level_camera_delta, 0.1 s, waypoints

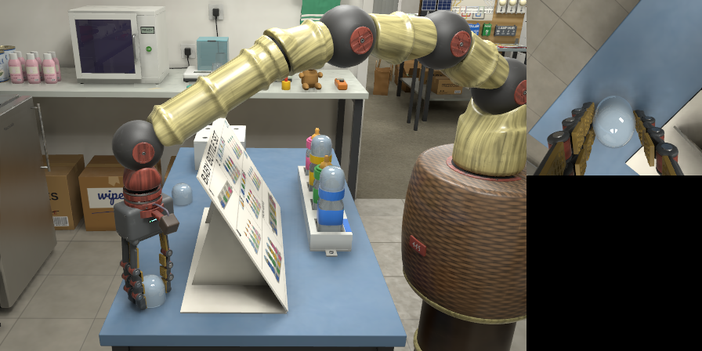R -201 552 781, 0 100 0, 71 0 70, 48. Base. Camera 578, 0 39 92, 100 -1 0

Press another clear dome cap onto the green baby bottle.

R500500500500501500492 B500500500
